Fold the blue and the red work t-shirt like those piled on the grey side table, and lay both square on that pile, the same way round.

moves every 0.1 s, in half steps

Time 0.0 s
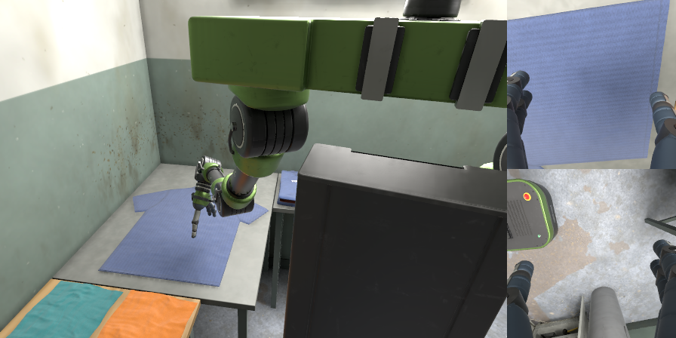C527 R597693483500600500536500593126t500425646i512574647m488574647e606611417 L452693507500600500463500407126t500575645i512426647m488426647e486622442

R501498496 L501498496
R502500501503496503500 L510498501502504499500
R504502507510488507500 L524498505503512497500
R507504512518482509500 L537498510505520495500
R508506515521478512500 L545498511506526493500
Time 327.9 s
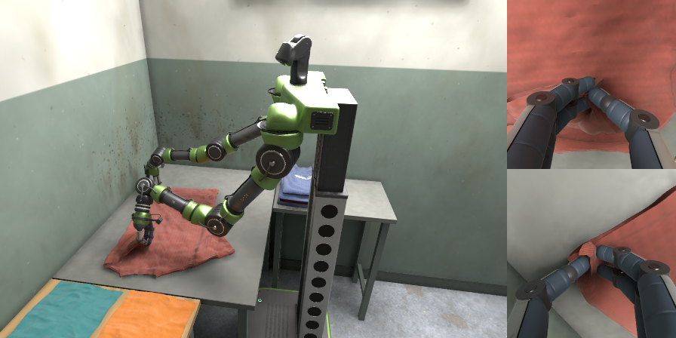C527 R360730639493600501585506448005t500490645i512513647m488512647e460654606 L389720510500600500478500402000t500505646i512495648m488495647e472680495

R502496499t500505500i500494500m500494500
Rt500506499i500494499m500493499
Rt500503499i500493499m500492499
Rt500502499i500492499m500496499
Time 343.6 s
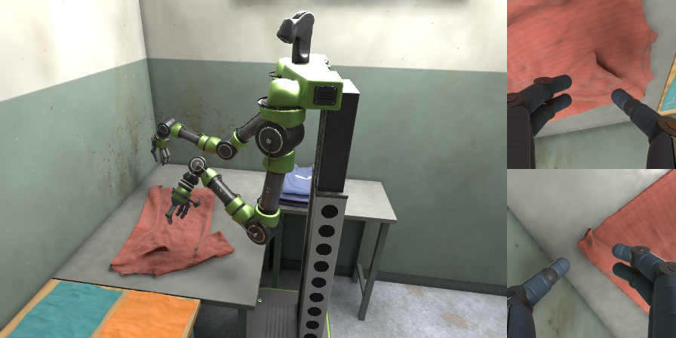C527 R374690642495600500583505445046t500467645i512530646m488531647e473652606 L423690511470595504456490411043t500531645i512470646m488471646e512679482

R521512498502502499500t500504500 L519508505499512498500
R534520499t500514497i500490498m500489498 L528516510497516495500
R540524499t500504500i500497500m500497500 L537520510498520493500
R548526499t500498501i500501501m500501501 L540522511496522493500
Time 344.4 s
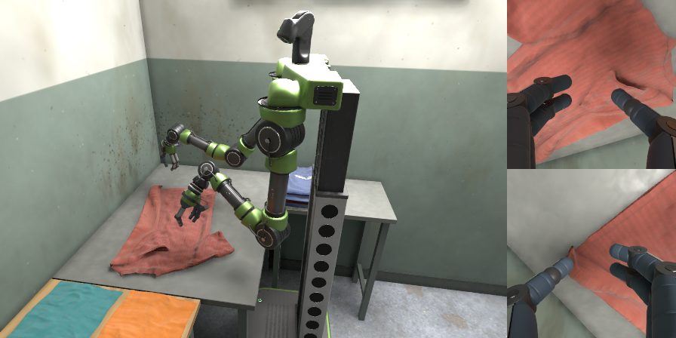C527 R388698642496600502583505444040t500471646i512528646m488528647e483661603 L434697515478597506435490424043t500531645i512470646m488471646e520679477

R573532493502502499500 L559528511494534490500
R577532493 L562528509494534490500
R579532491501502496500 L564528508494536490500
R582530490501504496500 L565528506494536490500
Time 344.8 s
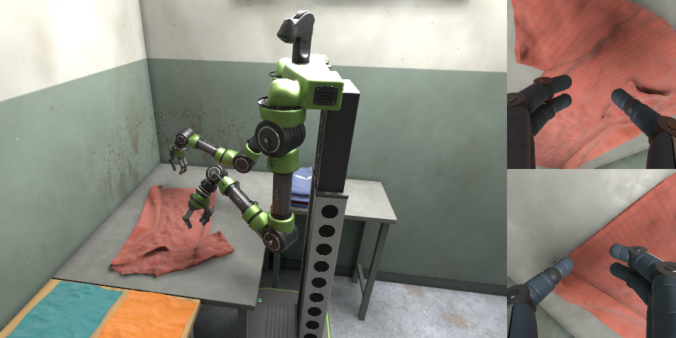C527 R399704641497600503582504443040t500471646i512528646m488528647e493668600 L444701516484599506422491438043t500531645i512470646m488471646e526679471

R584528488 L565528504494536490500
R586524489502504499500 L566526502494536490500
R587522487 L565524499494536492500
R587518487503502497500 L563522497494536492500
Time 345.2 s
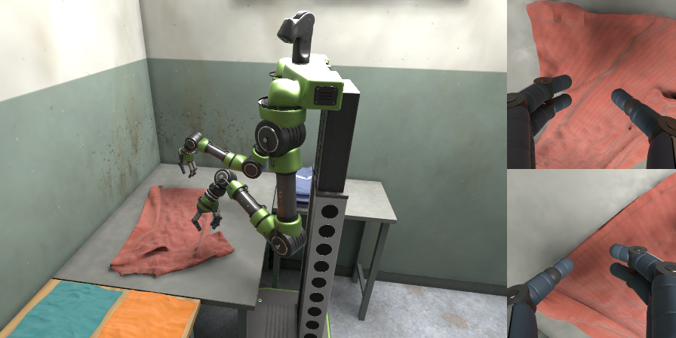C527 R412708639498600504581504441040t500471646i512528646m488528647e505673597 L454706517490599505411493455043t500531645i512470646m488471646e532678464

R585516487501502496500 L561520496494534492500
R581512485501502496500 L559518496494534492500
R579510485 L555516495494532492500
R575508486501502498500 L552512494496530493500
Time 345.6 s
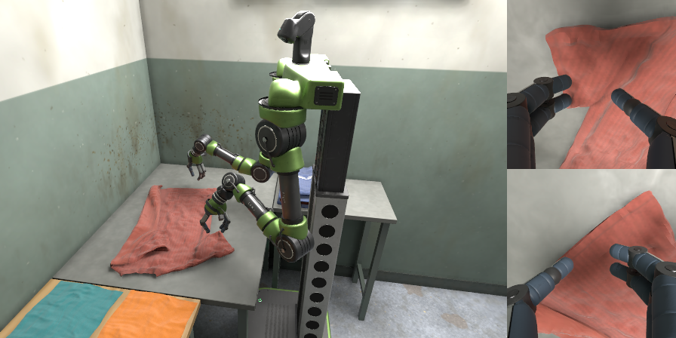C527 R425710637499600505580503441040t500471646i512528646m488528647e515677593 L463708516495600503404496472043t500531645i512470646m488471646e537676458

R571506485501502498500 L550512493496528493500
R566504485502504499500 L546510492495524495500
R560502486 L541510493497524495500
R555500489 L536508491497520495500
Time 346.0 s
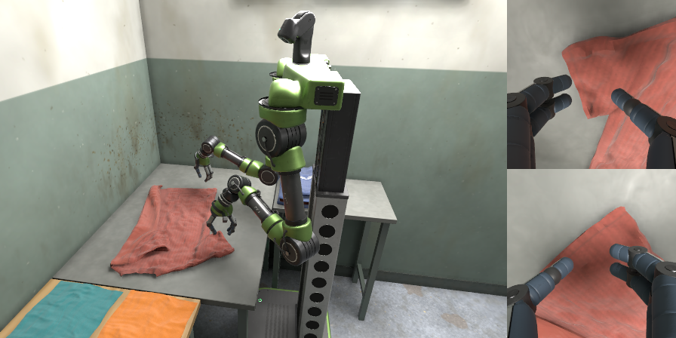C527 R435711635500600506580504439040t500471646i512528646m488528647e525679589 L470710515498600501401498485043t500531645i512470646m488471646e540675452

R546500490501502498500 L529506492497518497500
R533498493 L523504494499512498500
hold
R509498498
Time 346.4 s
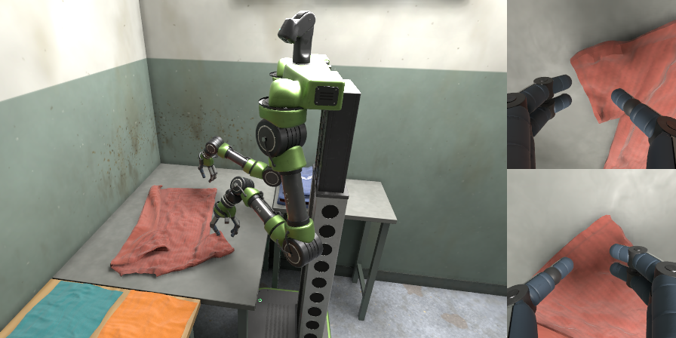C527 R440711634500600506579503439040t500471646i512528646m488528647e529679587 L473711514500600500400500492043t500531645i512470646m488471646e542673448

hold
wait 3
R504506499t500502500i500499500m500498500 L501506498500502500500t500498500i500502500m500501500
R507512498t500507498i500495499m500494499 L501514496t500488497i500509498m500509498
R512522495t500503499i500498499m500497499 L502522494500504500500t500497500i500502500m500502500
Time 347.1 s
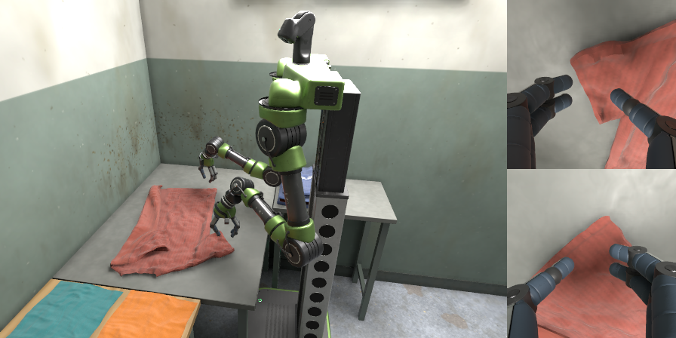C527 R440711634501600506579503439036t500473645i512527646m488526647e530679587 L473712514500600500400500493038t500528645i512473646m488473646e542673448

R514528494498500499500t500499500i500499500m500500499 L502530492500504500500t500487497i500511498m500511498
R514536494t500497501m500502500 L502536492500506500500t500504502i500498501m500498501
R514540494498500501500t500498501 L502540494500506500500
R514544496m500501501 L502544494500506500500t500507502
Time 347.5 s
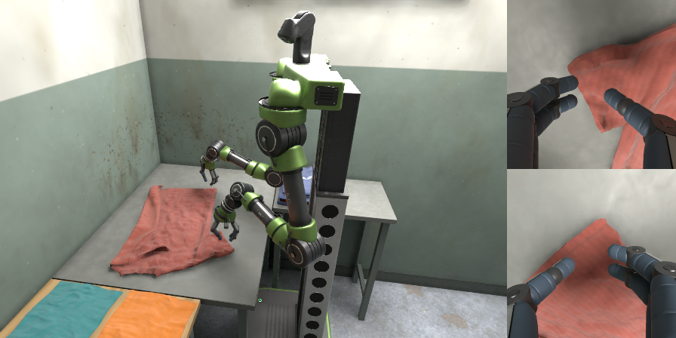C527 R442717633501600505579502439036t500473645i512526646m488526646e533679586 L473717513500600500400500495031t500525645i512476646m488476646e544672447

R514546496 L502546494
R509546496 L502548494
R507546498 L501546496
R504544499 L501544498
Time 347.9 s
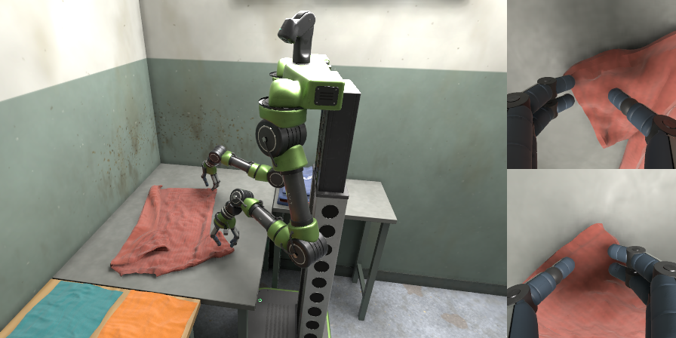C527 R443724632500600504579502439037t500473645i512526646m488526647e535679585 L473724512500600500400500497036t500527646i512474646m488474646e545672446

R502540499 L500540500
R502534499 L502534501
R502528499 L502526501
L502516501
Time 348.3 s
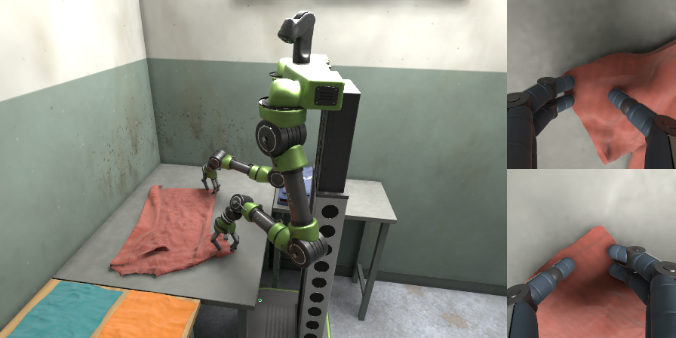C527 R443730632500600504579502439037t500473645i512526646m488526647e536679585 L473730512500600500400500497036t500527646i512474646m488474646e545672446

R500508500
hold
R500504500
hold
Lm500499501
R500504500500500500500
Rt500504500i500497500m500496500 Lt500496500i500503501m500503501
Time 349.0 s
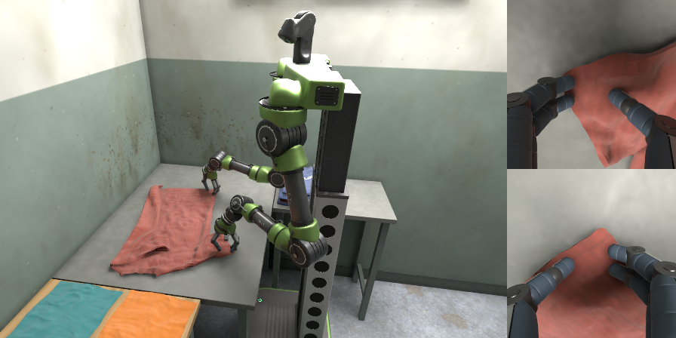C527 R444731632500600504579502439036t500473645i512526646m488526646e536679585 L473731512500600500400500497036t500528646i512474646m488474646e545672446

R498504501t500505500i500496500 L498504499t500495500i500504500m500504500
R495502505t500505500i500496500m500496500 L494504498t500495500i500505500m500505500
R494502507t500505500i500496500m500496500 L490504499t500495500i500505500m500505500
R492502508t500505500i500496500m500496500 L488504499t500495500i500505500m500505500
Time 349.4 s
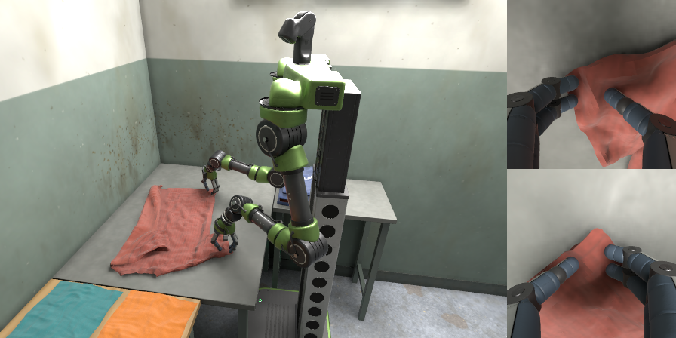C527 R443731633501600504579502439027t500478645i512522646m488522646e535679585 L472731512500600500400500497026t500522645i512479646m488479646e545672447

R492502508t500505500i500496501 L488504499t500495500i500504500m500504500
R492502508t500505500i500496501m500496501 L490504499t500495500i500504500m500504500
R492502508t500505500i500496500 L490502499t500496500i500504500m500504500
R492502508t500505500i500495500m500496501 L490502499t500496500i500504500
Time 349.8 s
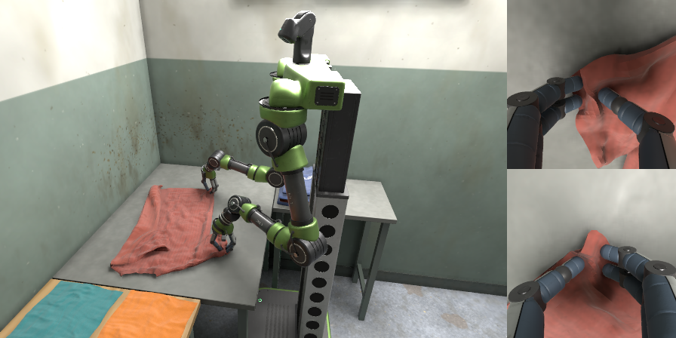C527 R441731634500600504579502439017t500484645i512517647m488519646e534679586 L470731512500600500400500497015t500516645i512483646m488484646e545672449

R492504508t500505500i500495500m500495500 L488502499t500496501i500504501m500504501
R492504508t500505500i500495500m500495500 L488502499t500496501i500504501
Rt500505500i500495500m500495500 Lt500496500i500504500m500504500
Rt500505500i500494500m500496500 Lt500495500i500505500m500505500
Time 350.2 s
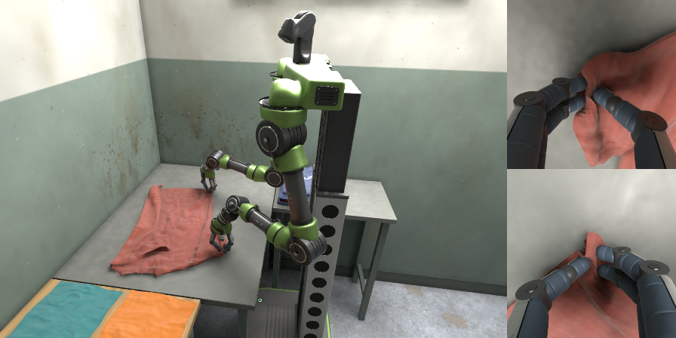C527 R440731635500600504579502439006t500490645i512512647m488514646e532679586 L469731512500600500400500497005t500510645i512488647m488487647e545673450

Rt500505500i500494500m500496500 Lt500495500i500505500m500505500
Rt500505500i500494500m500496500 Lt500495500i500505500m500505500
Rt500505500i500494500m500496500 Lt500495500i500505500m500505500
Rt500502499i500493499m500495500 Lt500499500i500506500m500506500
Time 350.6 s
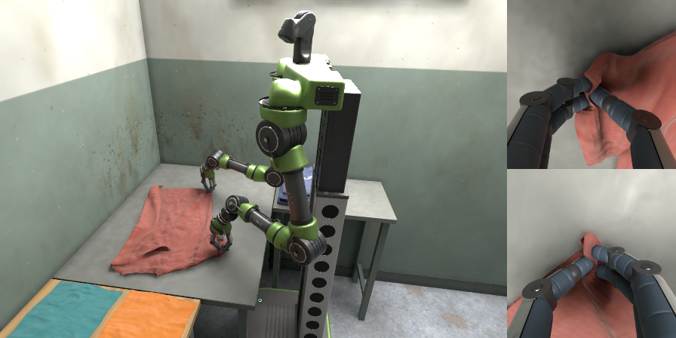C527 R440730635500600504579502439000t500493647i512508648m488510647e532679586 L468730512500600500400500497000t500507647i512491648m488491648e545673450

R502504501t500501499i500492499m500495500 Li500507499m500506499
Ri500497499m500494500 Lt500499499i500503499m500505499
Rm500494499 Lt500485493i500511495m500510495
Rm500493499 Lt500474485i500519490m500518490
Ri500496499m500498499 Lt500467478i500525485m500525485
Rt500514493i500487494m500490495 Lm500525486
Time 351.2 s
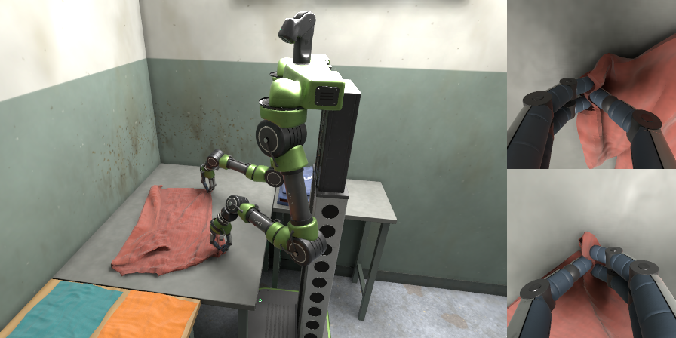C527 R440730635500600504579502439000t500492646i512506648m488506647e532679586 L468731512500600500400500497000t500506645i512494647m488493646e545673450

Rt500524486i500479489m500481490
Rt500531479i500473484m500475486
hold
Rm500477487
R502502501 L502502499
R502500501 L502494499
R502496501 L501486498
R500492500 L498478499
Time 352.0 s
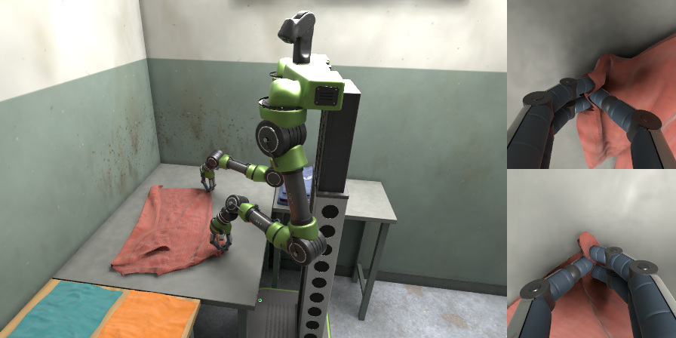C527 R440730635501600504579502439000t500493645i512505647m488505646e532679586 L468730512500600500400500497000t500506645i512494647m488493646e545673450

R500488500 L496470499
R500484500 L494464500
R498482499 L492460500
R498482499499500498500 L488456499499502498500
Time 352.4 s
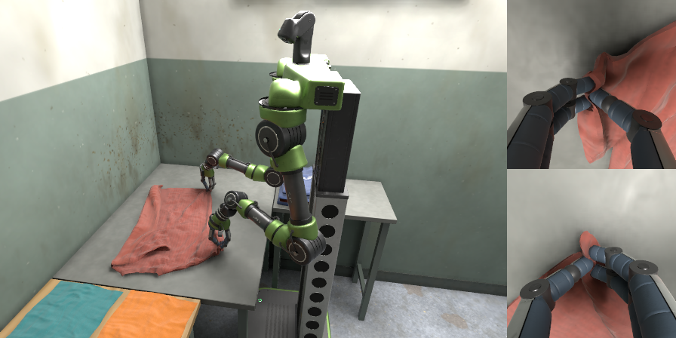C527 R439728635501600504579502439000t500493645i512505647m488505646e532679586 L467724512500600500400500497000t500506645i512494647m488493646e545673451

R496482501 L482456499
R494480500499500496500 L475452499499500496500
R492478500 L469452500
R490478499499498496500 L461448497499500496500
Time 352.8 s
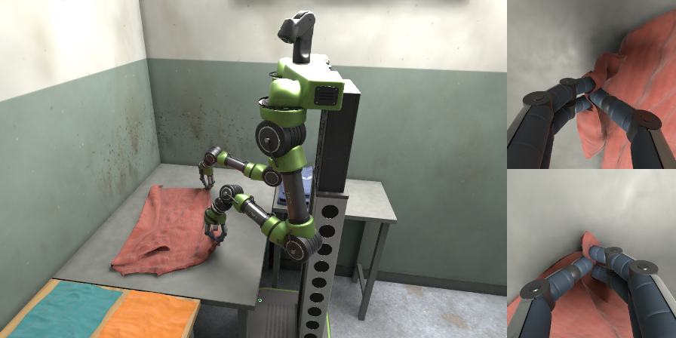C527 R438725635503600504579500439000t500493645i512505647m488505646e530679587 L463717512502600500400502497000t500506645i512494647m488493646e543675455

R488476499499498496500 L455448498499500496500
R485476500500498494500 L447448497500500494500
R484476500500500494500 L440450498498500493500
R483478501500500494500 L432454497498500491500
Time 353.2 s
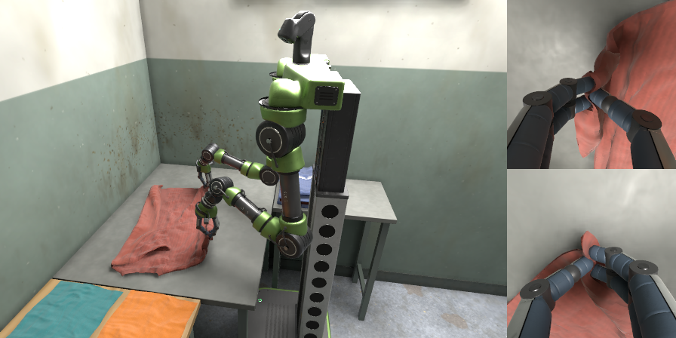C527 R436722635506600503580497440000t500493645i512505647m488505646e526679589 L455709512506600499400506497000t500506645i512494647m488493646e537677463

R481480501500500494500 L426456496498500491500
R479482500498500491500 L420460496499500489500
R477484500498500491500 L416464495499500489500
R475484499498498491500 L410470495499500489500
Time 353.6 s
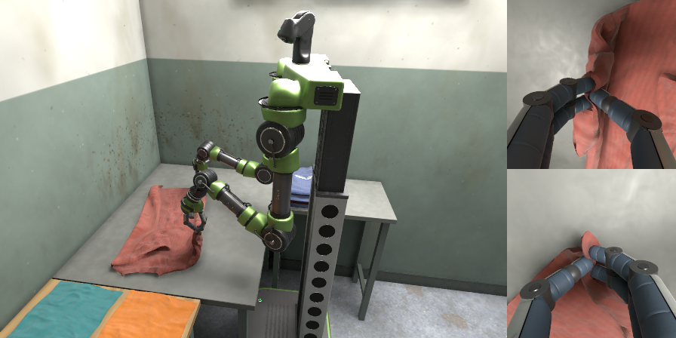C527 R432719635510599502580493440000t500493645i512505647m488505646e520678591 L442703512511599499401511497000t500506645i512494647m488493646e525679473

R473488499498498491500 L408478495499500489500
R473490499499498489500 L405484496499500489500
R473492499499498489500 L405492496499500489500
R475496499499500489500 L407498497499500489500
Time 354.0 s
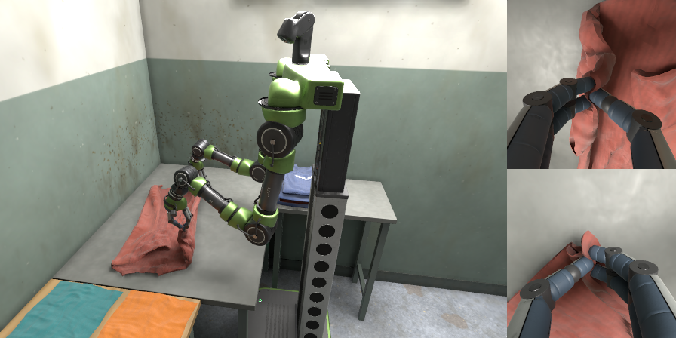C527 R428718635516599502580489441000t500493645i512505647m488505646e514676593 L427701511518598498402518497000t500506645i512494647m488493647e509678481

R477498500498500491500 L410506495499500489500
R477502500500500492500 L414512495498500491500
R479504500500498492500 L418518496498500491500
R479508500500498494500 L426524496498500491500
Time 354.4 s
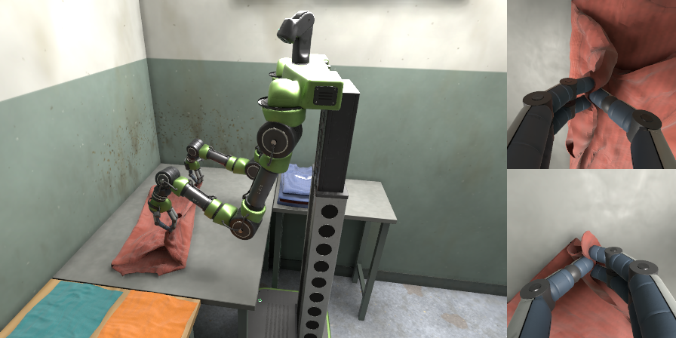C527 R424719635520598502579484441000t500493645i512505647m488505646e508675595 L414703511524597497403523497000t500506645i512494647m488493647e496675485

R482508499500498494500 L433530496498500493500
R484512500500500494500 L440534498500500494500
R485512500499500496500 L447538497499500496500
R490514499499500496500 L455540498499500496500
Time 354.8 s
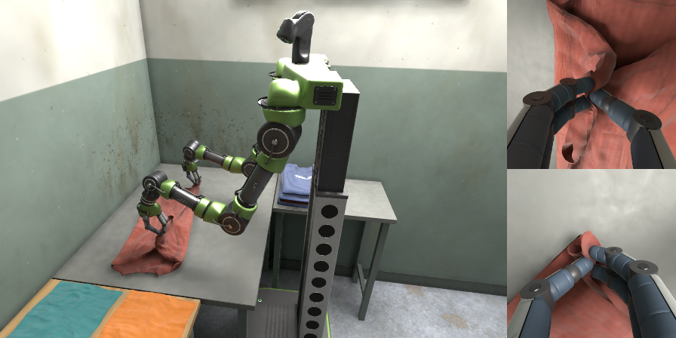C527 R422721635524597501579481441000t500493645i512505647m488505646e504673596 L404709511528596496404527497000t500506645i512494647m488493647e486672487

R492514500 L461540497
R492514500499500498500 L469540498501500498500
R494514500499500498500 L474540497501500498500
R496514499 L482540497t500469480
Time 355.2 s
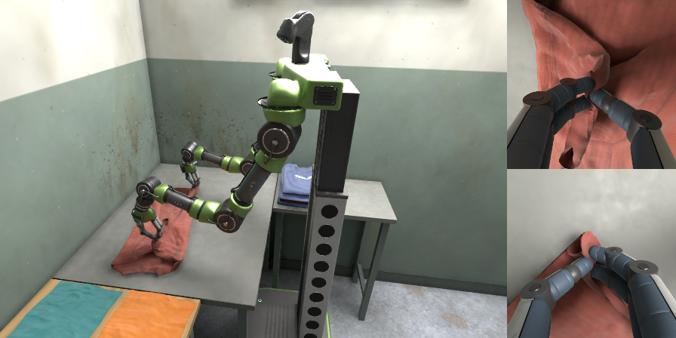C527 R420723636525597500579480442000t500493645i512505647m488505646e502672597 L399716511529595496404529497000t500506645i512494647m488493647e482670488

R498512499501500498500 L486538498
R498512499 L490534499500500500500
R500510500 L494532498
R500510500 L496528499
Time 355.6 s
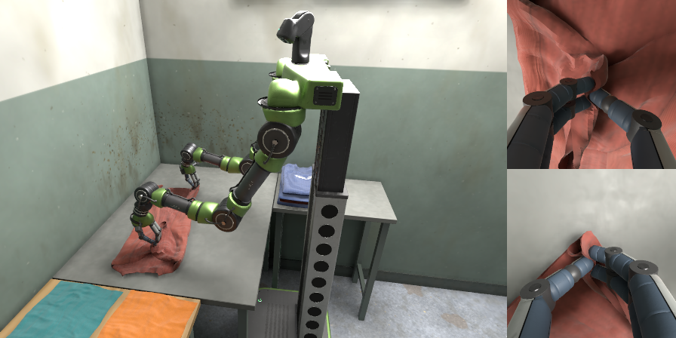C527 R420725636526597501578479442000t500493645i512505647m488505646e501672597 L397721511530595496405530497000t500506645i512494647m488493647e480669488

R501508498 L498524499
L500516500500500500500
R502502499
L502502499
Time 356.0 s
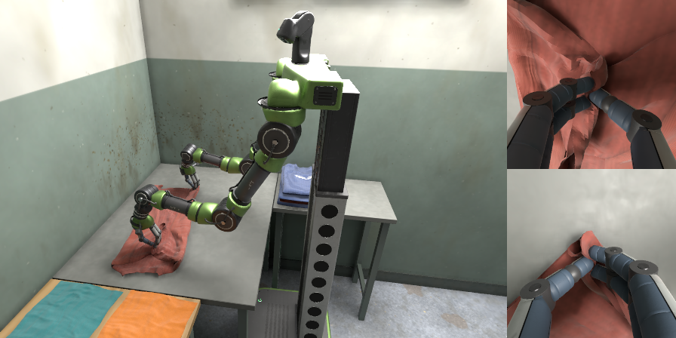C527 R420726635526597501578479442000t500493645i512505647m488505646e501672597 L397724511530595496405530497000t500506645i512494647m488493647e480669488

hold
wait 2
R496500499499500502500 L498498499501500502500
R490500499500500506500 L494500498500500506500
R484500500502500509500 L488500499501500511500
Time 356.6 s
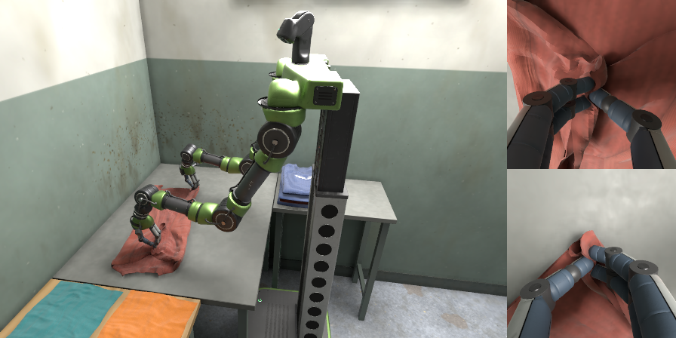C527 R419726636524597501579480442000t500493645i512505647m488505646e501672597 L396724511528596496404528497000t500506645i512494647m488493647e480669488

R481500501501500511500 L486500498503500513500
R482500499501500511500 L484500498502500515500
R484500500501500511500 L486500498503500513500
R490500499502500509500
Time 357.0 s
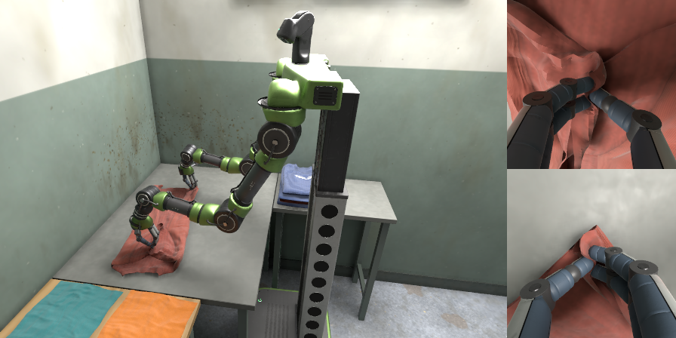C527 R416727636519598501580485441000t500493645i512505647m488505646e501672597 L393724511522598497402522497000t500506645i512494647m488493647e481669487

hold
L500498500499500502500
L501498498
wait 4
R500498500t500529481i500474485 L500500500501500502500t500470480i500524487m500524487
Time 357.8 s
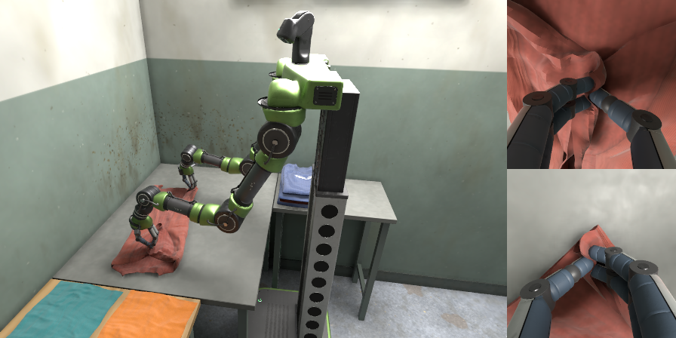C527 R415727636518598502580487441000t500493645i512505647m488505646e501672596 L393724511520598497402520497000t500506645i512494647m488493647e482670487

R498498499499500502500t500519488i500484491m500487492 L498500499501500504500t500481488i500514492m500514492
R496498499501500504500t500497497i500505497m500506498 L496500499500500506500t500503497i500495498m500495498
R496498499500500506500t500482500i500519499m500519500 L496498499500500508500t500519500i500481500m500482500
R494498498502500509500t500478501i500522500m500522501 L494498498502500509500t500522501i500479501m500480501
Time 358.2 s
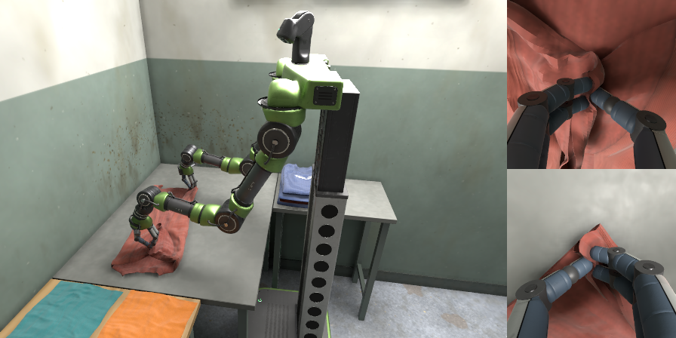C527 R414727636516599502580488441004t500490643i512510645m488510645e502672596 L392724511518598498402518497004t500510644i512490645m488489645e482670487

R494498498502498509500t500481502m500518502 L494498498501500511500t500520501i500482501m500483501
R494500498502498509500t500492501i500508501m500508501 L492498498501500511500t500508500i500492500m500493500
R492500498502500509500t500499500i500502500m500502500 L492498498501500513500i500498500m500498500
R492500500502500509500 L492498500503500511500
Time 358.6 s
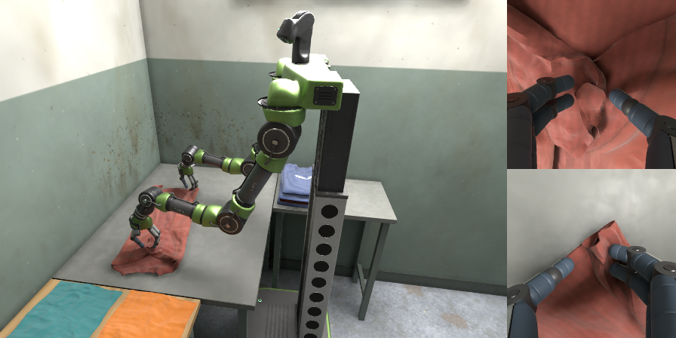C527 R413727636511599503581492442038t500472645i512527647m488526647e503673596 L391724511512599498401512498038t500528645i512473646m488473646e484671487

R492498500501500511500 L492498500503500511500
R492498500 L492498498501500511500
R494498498500500508500 L494498498501500511500
R494498498500500508500 L496500499502500509500
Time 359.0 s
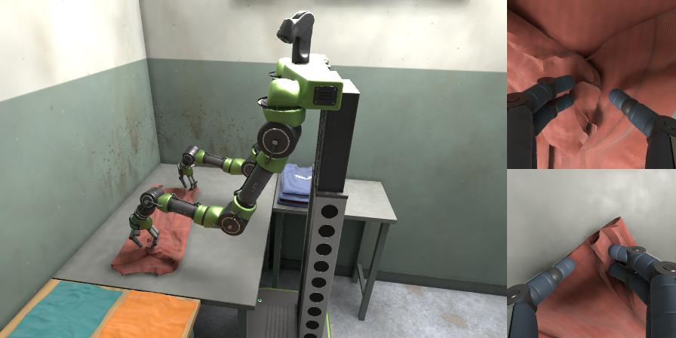C527 R411727636507600503581496442037t500473645i512526646m488526646e504673596 L389724511506600499400506498037t500528645i512474647m488473646e486672486

R496498499 L496500499502500509500
R494498500500500506500 L492498498
R490498499 L488498499500500506500
R485500500501500504500 L484498500500500506500
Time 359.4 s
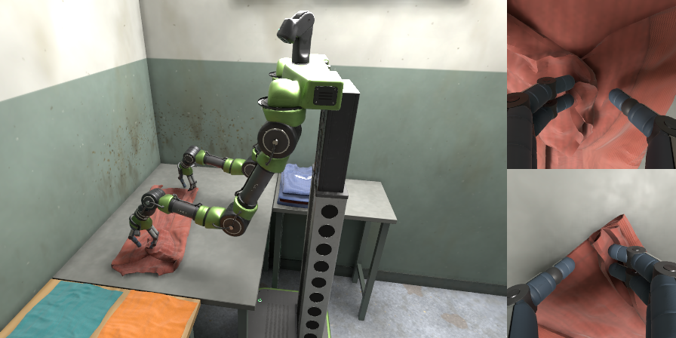C527 R410727636504600503581499442037t500473645i512526646m488526646e504673596 L388724511503600500400503498037t500528645i512474647m488473646e487672486

R482498499503500505500 L480498498500500506500
R477498500502500507500 L478498498500500506500
R475498499502500509500 L475498499502500509500
R473498499 L473498499502500509500
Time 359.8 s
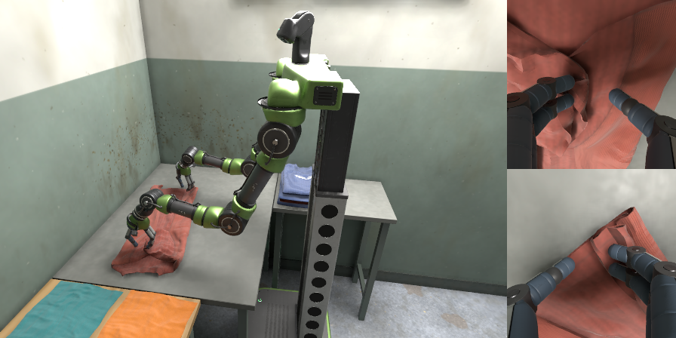C527 R406727636501600504581502442037t500473645i512526646m488526646e503673596 L384724511499600500400499498037t500528645i512474647m488473646e485671486

R473498499500500508500 L473498499502500509500
R471498498500500508500 L471498498502500509500
R471498498502500509500 L469498498502500509500
R471498498 L469498498502500509500
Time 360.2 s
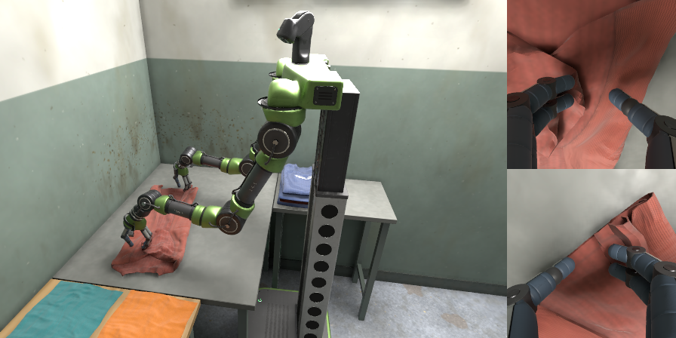C527 R402727636497600504581505442037t500473645i512526646m488526646e501672596 L379724511495600501400495498037t500528645i512474647m488473646e483670486

R473496499502500507500 L471496498502500509500
R475498499500500506500 L473498499500500508500
R475498499 L475498499500500508500
R477498500501500504500 L478496498500500506500
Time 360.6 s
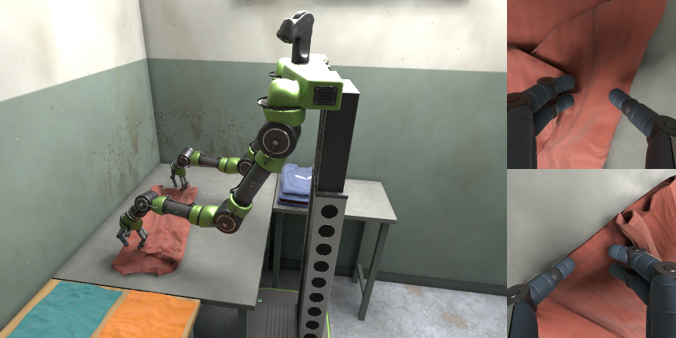C527 R397727636493600505581508442037t500473645i512526646m488526646e498671597 L374724511490600501400490498037t500528645i512474647m488473646e481669487

R480496498 L480496498500500506500
R482494499 L482494497
R484490498 L485490496501498504500
R486480498499502502500 L487482496
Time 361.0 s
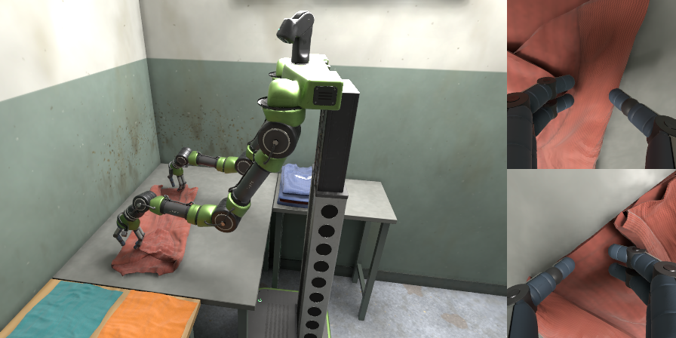C527 R394727636492600505581509442037t500473645i512526646m488526646e495669597 L371723510488599502401488497037t500528645i512474647m488473646e479668487

R488470499499504502500 L488474497501496502500
R490462497499506502500 L490466497501496502500
R492458498500506500500 L493462496501494502500
R495456496500506500500 L495462496
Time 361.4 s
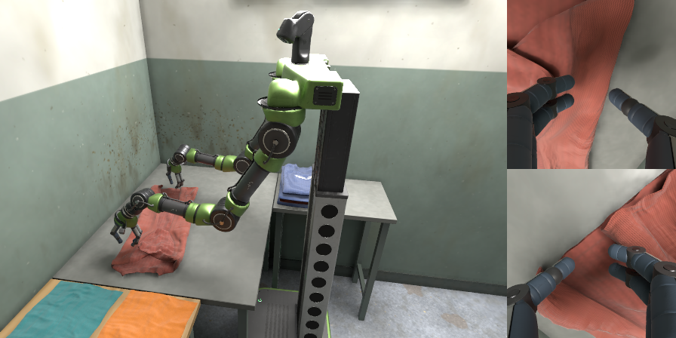C527 R392722636492600505579510440037t500473645i512526646m488526646e494669597 L369719510487599502401487495037t500528645i512474647m488473646e478668487

R497458497500506500500 L495464496501494502500
R497462497500506500500 L497468497
R499468498500506500500 L499472498500496500500
R498478499
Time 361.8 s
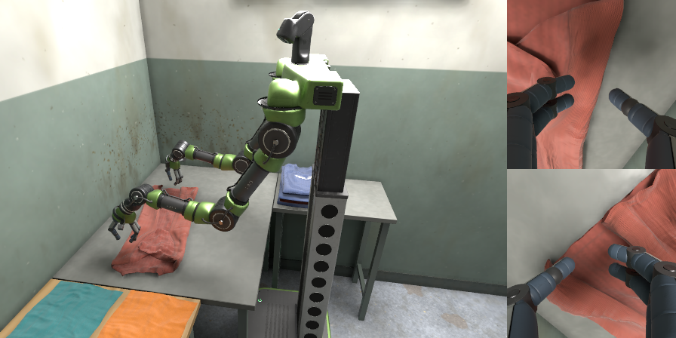C527 R391716636492600505577510437037t500473645i512526646m488526646e492668597 L368714510486599502401486493037t500528645i512474647m488473646e477667487

R500486500
hold
hold
R502498499
hold
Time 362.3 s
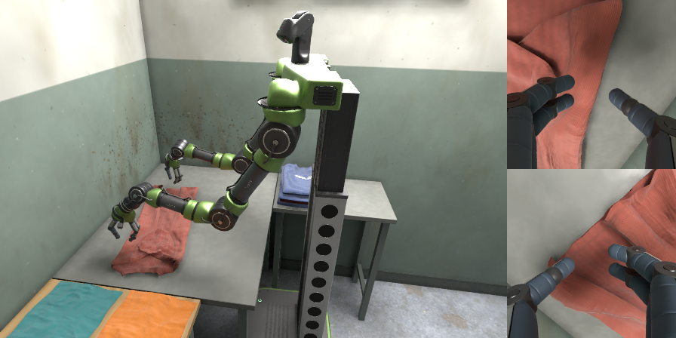C527 R391715636492600505577510437037t500473645i512526646m488526646e492668597 L368713510486599502401486492037t500528645i512474647m488473646e477667487

Rt500498500i500502500m500502500 L502498499t500497500i500504500m500504500
R501500498498506499500 L507498496501500496500t500496500i500505500m500505500
R501502496498512499500 L515498492502500492500i500505500
R499502496498520499500 L520498487501500488500t500496500i500505500m500505500
R500504494496526499500 L528500483500498484500t500496500i500505500m500505500
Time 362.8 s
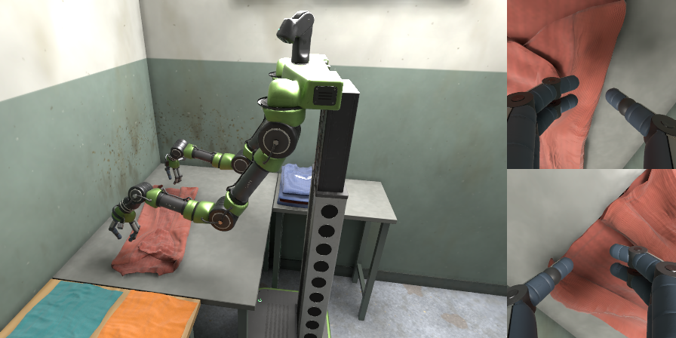C527 R391715635493600505574509433040t500471645i512528646m488528646e491667597 L370713509489599502401489492028t500524645i512479647m488478646e477667487

R498504491496532499500 L533500478500498479500i500505500m500505500
R498506491496536499500 L538500477501498475500t500496500i500505500m500505500
R496508491496538499500 L541500474501500473500t500496501i500505500m500505500
R497510489496542499500 L545500473502500471500i500505500m500505500
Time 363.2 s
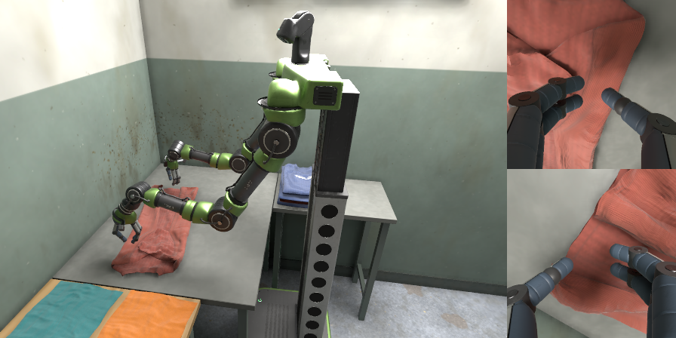C527 R390716634494600504560507421040t500471645i512528646m488528646e488666597 L375713506501600502400501491018t500519645i512484647m488484647e476667486

R497510489497544497500 L546500471502498469500t500496500i500505500m500505500
R497508489497546497500 L548500470500498469500t500495500i500504500m500504500
R497508489497546497500 L548500470500498469500t500494500m500503500
R497508489497546497500 L547502472500498469500t500499500i500501500m500501500
